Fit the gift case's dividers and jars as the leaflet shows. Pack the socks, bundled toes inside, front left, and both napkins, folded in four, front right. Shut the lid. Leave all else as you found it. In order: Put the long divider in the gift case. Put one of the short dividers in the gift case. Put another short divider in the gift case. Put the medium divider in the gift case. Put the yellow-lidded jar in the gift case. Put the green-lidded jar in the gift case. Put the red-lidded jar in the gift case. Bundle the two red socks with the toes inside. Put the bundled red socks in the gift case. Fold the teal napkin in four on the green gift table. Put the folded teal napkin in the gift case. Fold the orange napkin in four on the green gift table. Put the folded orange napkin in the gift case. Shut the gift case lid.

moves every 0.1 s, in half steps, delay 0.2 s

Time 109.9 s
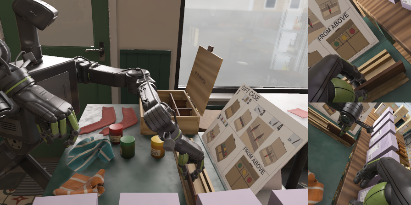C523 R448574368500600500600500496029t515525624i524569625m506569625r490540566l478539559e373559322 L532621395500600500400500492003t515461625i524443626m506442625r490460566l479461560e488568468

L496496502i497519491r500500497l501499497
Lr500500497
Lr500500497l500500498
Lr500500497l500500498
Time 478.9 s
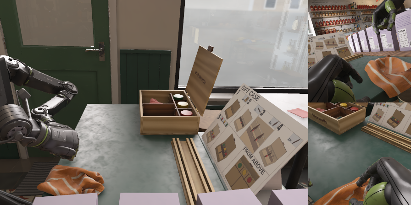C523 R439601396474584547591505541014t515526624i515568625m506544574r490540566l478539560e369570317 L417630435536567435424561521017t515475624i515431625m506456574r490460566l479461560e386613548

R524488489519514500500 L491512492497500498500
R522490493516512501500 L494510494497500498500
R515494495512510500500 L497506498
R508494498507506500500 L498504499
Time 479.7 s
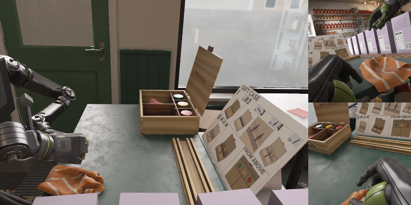C523 R447597393482571569597500525014t515526624i515568625m506544574r490540566l478539560e366571316 L415635431537563432425564518017t515475624i515431625m506456574r490460566l479461560e384618545

L500500500i500493500
L503502499
L504502498
L505502496
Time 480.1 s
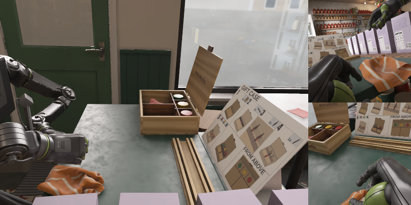C523 R447597393482570569597500525014t515526624i515568625m506544574r490540566l478539560e366571316 L415635431537563432425564518025t515481624i515425625m506456574r490460566l479461560e384618545

L506504494
L506504494
L504504493
L504502493
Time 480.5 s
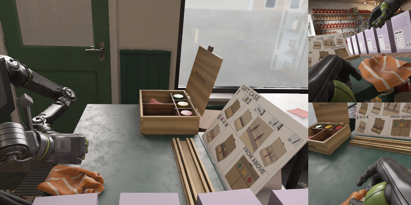C523 R447597393482570569597500525014t515526624i515568625m506544574r490540566l478539560e366571316 L416636430537563432425564518027t515482624i515424625m506456574r490460566l479461560e385619544

L504502493
L504502493
L505500492
L505498492
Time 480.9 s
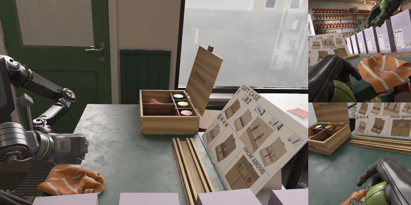C523 R447597393482571569597500525014t515526624i515568625m506544574r490540566l478539560e366571316 L418637428537563432425564518027t515482624i515424625m506456574r490460566l479461560e385619542

L503498492
L503500492
L504500491
L502498489
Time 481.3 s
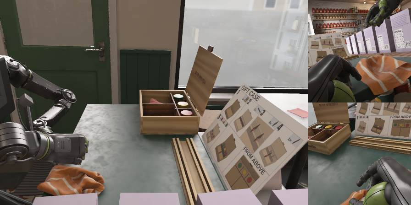C523 R447597393482570569597500525014t515526624i515568625m506544574r490540566l478539560e366571316 L419637426537563432425564518027t515482624i515424625m506456574r490460566l479461560e386620540

L501498491e509498489
L501498491
L501498491
L501498491
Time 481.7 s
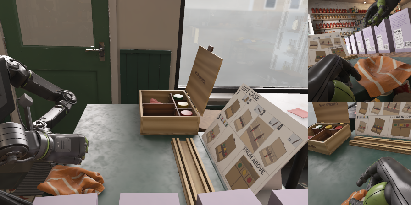C523 R447597393482570569597500525014t515526624i515568625m506544574r490540566l478539560e366570316 L419637424537563432425564518027t515482624i515424625m506456574r490460566l479461560e388621538

L499498490
L499498490
L498498492
L500498493
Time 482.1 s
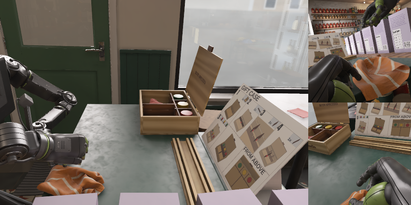C523 R447597393482570569597500525014t515526624i515568625m506544574r490540566l478539560e366570316 L420637421537563432425564518027t515482624i515424625m506456574r490460566l479461560e389621535

L500498493
L500494493
L499490497
L500486500
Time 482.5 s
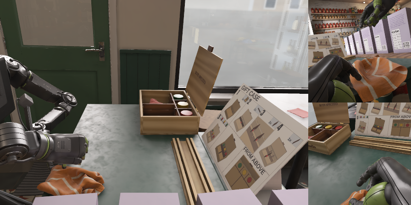C523 R447597393482570569597500525014t515526624i515568625m506544574r490540566l478539560e366570316 L420637419537563432425564518027t515482624i515424625m506456574r490460566l479461560e389622533

L500486500
L500488500
L499488502e510492499
L497486501e510490499
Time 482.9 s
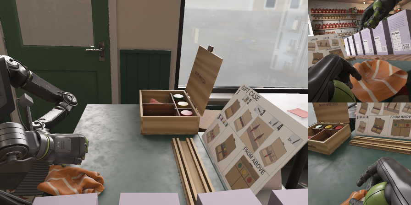C523 R447597393482570569597500525014t515526624i515568625m506544574r490540566l478539560e366570316 L420635418537563432425564518027t515482624i515424625m506456574r490460566l479461560e390621532

L497486501
L499490502
L499494502
hold
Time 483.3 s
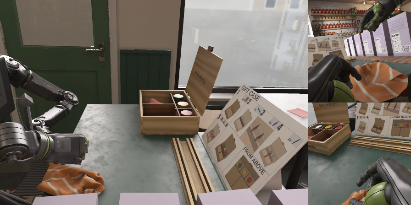C523 R447597393482570569597500525014t515526624i515568625m506544574r490540566l478539560e366570316 L420632418537563432425564518027t515482624i515424625m506456574r490460566l479461560e392620532

R499498502
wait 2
L498500503t500495500i500505500
L495502504
L493502503i500505500
L493500503t500497500i500505500
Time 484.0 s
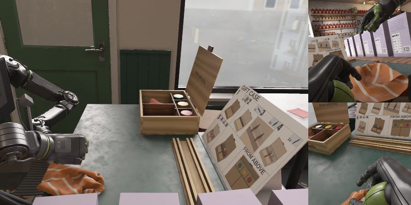C523 R447597393482570569597500525014t515526624i515568625m506544574r490540566l478539560e366570316 L420632418537563432425564518026t515481624i515425625m506456574r490460566l479461560e392620532

L493502503t500497500i500505500
L493502503i500505500
L495502504t500497500i500505500
L495502504t500497500i500505500
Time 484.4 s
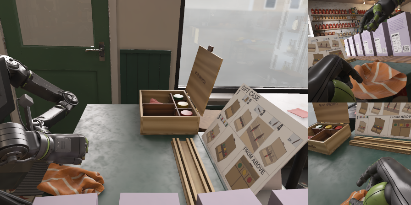C523 R447597393482570569597500525014t515526624i515568625m506544574r490540566l478539560e366570316 L419633418537563432425564518017t515476624i515432626m506456574r490460566l479461560e391620532

L494502501t499497500i500505500
L494500501t499497500i500506500
L493502503t500497500i501506500
L493502503t500496500i501506500
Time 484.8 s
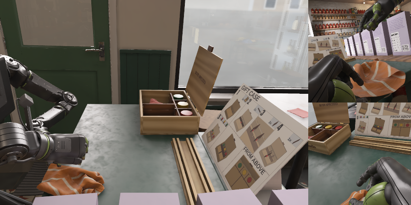C523 R447597393482570569597500525014t515526624i515568625m506544574r490540566l478539560e366570316 L418634419537563432425564518011t515473624i516438626m506456574r490460566l479461560e390621533

L493502503t500496500i501506500
L493502503t500496500i500506499
L494502501t500496500i501506499
L494502501t500496500i501505499
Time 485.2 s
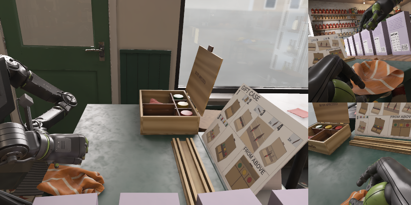C523 R447597393482570569597500525014t515526624i515568625m506544574r490540566l478539560e366570316 L417634419537563432425564518003t515469624i516445626m506456574r490460566l479461560e389622533

Lt500496500
Lt500496500i500504499
Lt500495500
Lt500495500i500501500
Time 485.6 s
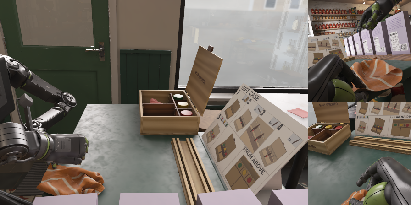C523 R447597393482570569597500525014t515526624i515568625m506544574r490540566l478539560e366570316 L416635419538563432425564518000t515464624i517449625m506456574r490460566l479461560e389622533

Lt500494500
L501500503t500493500
Lt500492499
Lt500493497i501506498r500500499
Lt501487495i502514495m500500497r500500497l500500498
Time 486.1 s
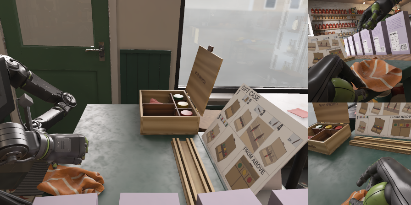C523 R447597393482570569597500525014t515526624i515568625m506544574r490540566l478539560e366570316 L416635419537563432425564518000t515461626i517447626m506456574r490460566l479461560e389622533

Lt502480492i503520492l501500497
Lt502478492i504520492m500500497r500500497
L497496501m500500497r500500497l501499497
L497490501m500500497r500500497
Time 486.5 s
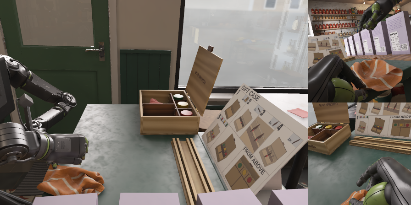C523 R447597393482570569597500525014t515526624i515568625m506544574r490540566l478539560e366570316 L416635419538563432425564518000t515462626i518449626m506456572r490460564l479461558e389622533

L497480501m500500497r500500497l500500498e511492498
L496472502m500500497r500500497l500500498e516488498
L499466502m500500497l500500498e517486496
L502460504501500503500m500500497r500499497l500499498e518482498
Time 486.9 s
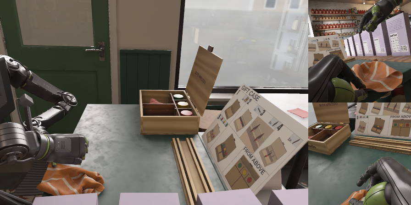C523 R447597393482570569597500525014t515526624i515568625m506544574r490540566l478539560e366570316 L416632419537563432425564518000t515462626i517449625m506456568r490460560l479460555e390622533

L511456509505498508500m500500497l500499498e526470500
L517456514507498512500m500499498e532460502
L522454517507498514500m500499498r499499499l500499499e534452503
L526454519508496517500l500499499e533448505
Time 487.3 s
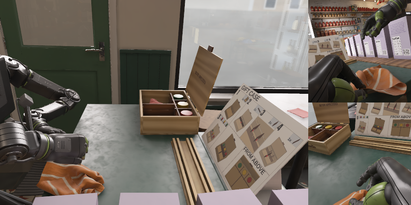C523 R447597393482570569597500525014t515526624i515568625m506544574r490540566l478539560e366570316 L417624420535566434423560519000t515462626i517449625m506456564r491459557l478459552e394617533

L523456520507496514500r499498499e529448507
L519456522508496513500
L518456524507496512500
L516458523505496510500
